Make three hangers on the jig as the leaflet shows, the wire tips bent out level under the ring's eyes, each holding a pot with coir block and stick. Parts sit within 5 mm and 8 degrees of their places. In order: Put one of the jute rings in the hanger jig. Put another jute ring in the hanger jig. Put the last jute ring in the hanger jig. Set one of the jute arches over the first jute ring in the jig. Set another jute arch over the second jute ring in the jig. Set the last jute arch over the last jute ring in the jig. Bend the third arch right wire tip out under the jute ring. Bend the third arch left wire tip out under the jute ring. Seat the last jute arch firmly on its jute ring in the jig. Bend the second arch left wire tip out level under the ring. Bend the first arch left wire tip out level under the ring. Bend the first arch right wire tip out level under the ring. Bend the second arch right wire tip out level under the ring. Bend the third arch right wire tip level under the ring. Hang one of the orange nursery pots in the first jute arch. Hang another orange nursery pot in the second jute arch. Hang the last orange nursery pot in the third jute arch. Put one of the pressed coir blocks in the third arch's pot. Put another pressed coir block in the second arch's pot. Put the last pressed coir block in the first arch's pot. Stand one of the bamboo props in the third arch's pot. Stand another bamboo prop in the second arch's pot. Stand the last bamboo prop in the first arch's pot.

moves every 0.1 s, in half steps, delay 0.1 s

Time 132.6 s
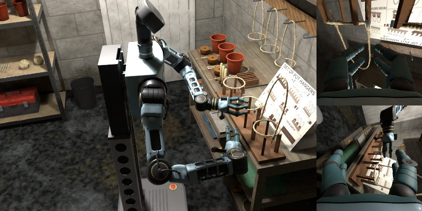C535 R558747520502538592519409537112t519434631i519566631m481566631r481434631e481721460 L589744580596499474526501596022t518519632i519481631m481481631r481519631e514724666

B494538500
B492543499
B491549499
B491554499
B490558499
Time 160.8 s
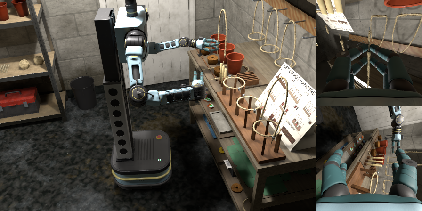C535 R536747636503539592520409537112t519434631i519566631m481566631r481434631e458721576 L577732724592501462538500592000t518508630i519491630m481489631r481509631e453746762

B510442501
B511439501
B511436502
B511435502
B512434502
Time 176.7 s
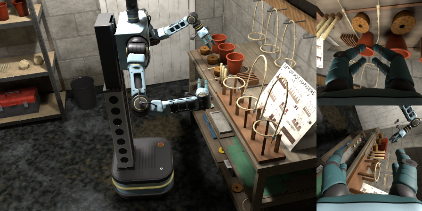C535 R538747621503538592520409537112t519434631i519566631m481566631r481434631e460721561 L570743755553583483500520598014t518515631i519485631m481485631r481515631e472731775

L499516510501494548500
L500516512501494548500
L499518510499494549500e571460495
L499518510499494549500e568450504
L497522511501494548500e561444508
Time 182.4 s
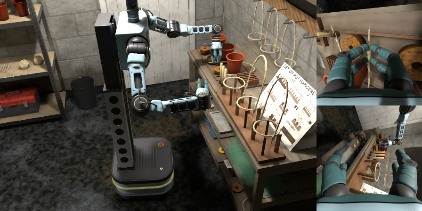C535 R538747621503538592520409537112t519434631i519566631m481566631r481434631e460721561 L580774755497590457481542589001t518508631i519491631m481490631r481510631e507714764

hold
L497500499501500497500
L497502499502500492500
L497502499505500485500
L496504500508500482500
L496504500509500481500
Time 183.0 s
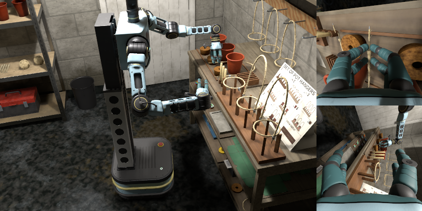C535 R538747621503538592520409537112t519434631i519566631m481566631r481434631e460721561 L580775755501591458483541589001t518508631i519492631m481490631r481510630e504716765

L496506500510502478500
L497506499510502478500
L497504499509502476500
L496504498507502477500
L493504500504502475500
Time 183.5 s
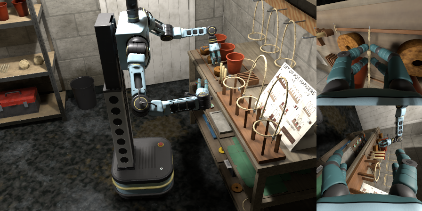C535 R538747621503538592520409537112t519434631i519566631m481566631r481434631e460721561 L580776755515592465490537592000t518508631i519492631m481490631r481510630e496722769

L491504501501502474500
L489502502497502472500
L488502503495502473500
L488502503495502473500
L488502503496502474500
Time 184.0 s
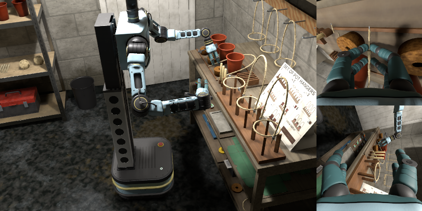C535 R538747621503538592520409537112t519434631i519566631m481566631r481434631e460721561 L579777755532588464498538592000t518508631i519492631m481490631r481510630e485726773

L489500502498502473500
L488498500499502475500
L488498500500500477500
L488496500501500478500
L490494499502500480500
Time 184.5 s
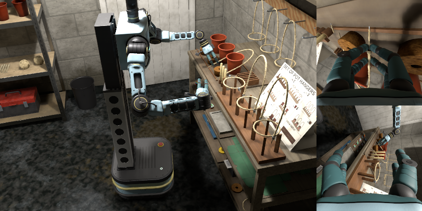C535 R538747621503538592520409537112t519434631i519566631m481566631r481434631e460721561 L577777755547580464506538592000t518508631i519492631m481490631r481510630e474729775

L492490498504502484500
L492488495507502484500
L494486494508502486500
L495486496507504484500
L495490496507506484500
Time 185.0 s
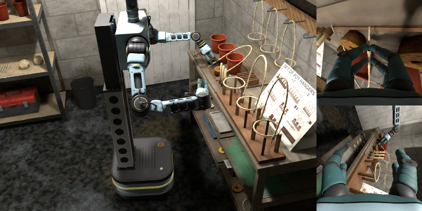C535 R538747621503538592520409537112t519434631i519566631m481566631r481434631e460721561 L576775754555576466511534593000t518508631i519492631m481490631r481510630e470730776

L498492497505508481500
L498494497502508480500
L497496499500510477500
L496498500498510473500
L493498500495510468500
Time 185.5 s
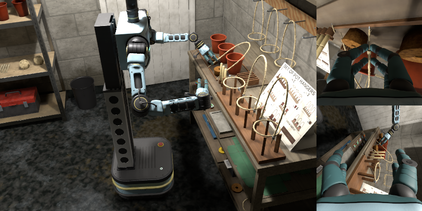C535 R538747621503538592520409537112t519434631i519566631m481566631r481434631e460721561 L576773754564568464522529593000t518508631i519492631m481490631r481510630e464731777

L488498500496508465500
L483498503496506461500
L478498502496502458500
L474498504497500455500
L473494502497498455500
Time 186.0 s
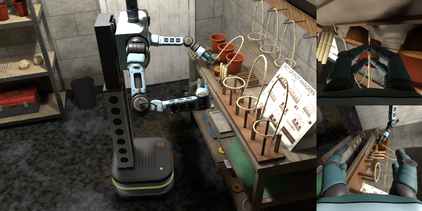C535 R538747621503538592520409537112t519434631i519566631m481566631r481434631e460721561 L573773754576550459533526591000t518508631i519492631m481490631r481510630e457733775

L474480504500496456500
L476460503502492460500
L480430502502486468500
L485404502503482477500
L488386500503480482500
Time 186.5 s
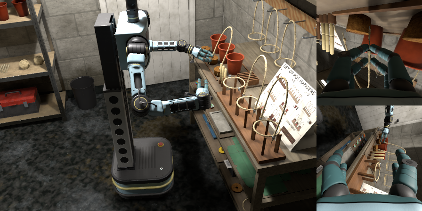C535 R538747621503538592520409537112t519434631i519566631m481566631r481434631e460721561 L569765754589527463533516593000t518508631i519492631m481490631r481510630e446738766

L491378496502478483500e466488509
L496378481502480483500e479514468
L502384464502482483500e494538427
L512402433503486485500
L521426406502492487500
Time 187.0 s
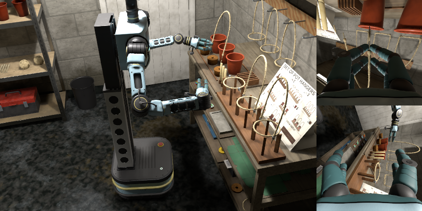C535 R538747621503538592520409537112t519434631i519566631m481566631r481434631e460721561 L569739749596517477521511597000t518508631i519492631m481490631r481510630e440740759

L530448385503498489500
L533462374503502489500e544532390
L534474369505508488500e543520407
L534480369505514485500e542512433
L532492381506520483500e540504486
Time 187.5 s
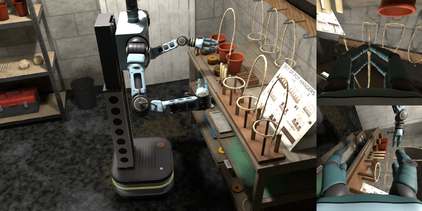C535 R538747621503538592520409537112t519434631i519566631m481566631r481434631e460721561 L575732727597511477522507597000t518508631i519492631m481490631r481510630e447746741

L528502398505524481500e541500529
L520508423505524481500e536496553
L514510445504520484500e532494558
L508508470e524494544
Le515496529
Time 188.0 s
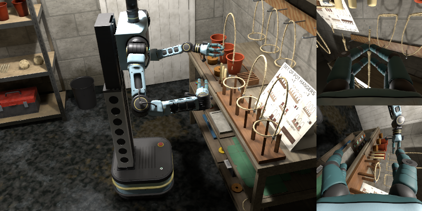C535 R538747621503538592520409537112t519434631i519566631m481566631r481434631e460721561 L580731708593500464536500593000t518508631i519492631m481490631r481510630e455746743

hold
L498500501500502500500
hold
hold
hold
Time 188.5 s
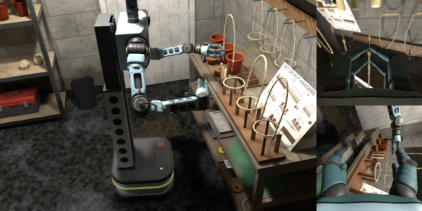C535 R538747621503538592520409537112t519434631i519566631m481566631r481434631e460721561 L581732707592499462538500592000t518508631i519492631m481490631r481510630e457746746

hold
hold
L497500502
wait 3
B501496500
B503485500
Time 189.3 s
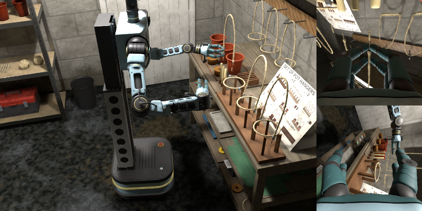C535 R538747621503538592520409537112t519434631i519566631m481566631r481434631e460721560 L581732707592499462538500592000t518508631i519492631m481490631r481510630e457746746

B505470501
B507458502
B509452501
B509453501
B507460501
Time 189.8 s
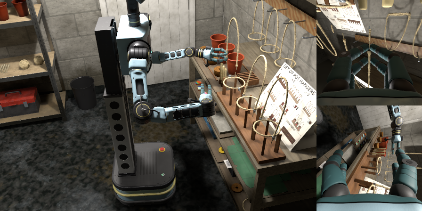C535 R541747604503538592520409537112t519434631i519566631m481566631r481434631e464721544 L584732690592499462538499592000t518508631i519492631m481490631r481510630e460746730

B505472501
B502487500
hold
hold
hold
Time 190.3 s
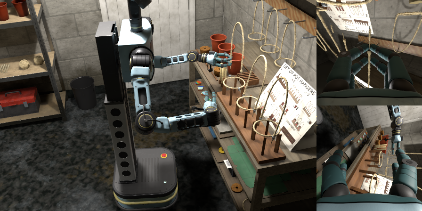C535 R544747591502538592520409537112t519434631i519566631m481566631r481434631e466721531 L586732678593499462538499593000t518508631i519492631m481490631r481510630e462746718

hold
L500498496
hold
hold
hold
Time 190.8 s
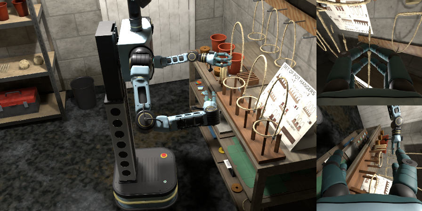C535 R544747591502538592520409537112t519434631i519566631m481566631r481434631e466721531 L586732678593499462538499593000t518508631i519492631m481490631r481510630e462746717

hold
hold
L498516501
L500534500498500501500
L499546498
